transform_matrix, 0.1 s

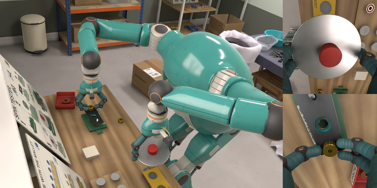R 485 -109 45, 1 0 -100, 97 -23 1, 24, tips 0 -22 129, 12 18 130, -12 20 131. L 414 273 128, 0 0 -100, 100 0 0, 93, tips 0 57 146, 12 -54 147, -12 -51 147. Base. Camera 804 803 797, -43 -70 -56, -88 46 10
right matrix: 0.235 0.972 0.007 0.485 0.972 -0.235 0.002 -0.109 0.003 0.006 -1.000 0.045; gripper: 0.024; thumb: 0.000 -0.022 0.129; index: 0.012 0.018 0.130; middle: -0.012 0.020 0.131
left matrix: 0.004 1.000 0.002 0.414 1.000 -0.004 0.004 0.273 0.004 0.001 -1.000 0.128; gripper: 0.093; thumb: 0.000 0.057 0.146; index: 0.012 -0.054 0.147; middle: -0.012 -0.051 0.147
base: 0.000 0.000 0.000

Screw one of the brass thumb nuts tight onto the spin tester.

right matrix: -0.288 0.958 0.011 0.485 0.958 0.288 -0.004 -0.110 -0.007 0.009 -1.000 0.044; gripper: 0.025; thumb: 0.000 -0.022 0.130; index: 0.012 0.020 0.130
left matrix: 0.004 1.000 0.001 0.414 1.000 -0.004 0.004 0.273 0.004 0.001 -1.000 0.128; gripper: 0.078; thumb: 0.000 0.040 0.147; index: 0.012 -0.041 0.148; middle: -0.012 -0.044 0.148
